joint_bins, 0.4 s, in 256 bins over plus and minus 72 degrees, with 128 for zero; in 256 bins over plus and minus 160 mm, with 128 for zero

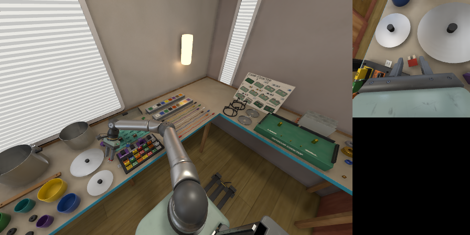R joints 31 100 88 74 -60 78 -70, 594 183 38, -32 54 -78, 93 36 -13, 44. Torso joints 538. Base. Camera -4 96 775, 56 -47 -68, -65 -76 0

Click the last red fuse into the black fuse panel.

129 134 133 125 130 131 107 83 128 128 128 128
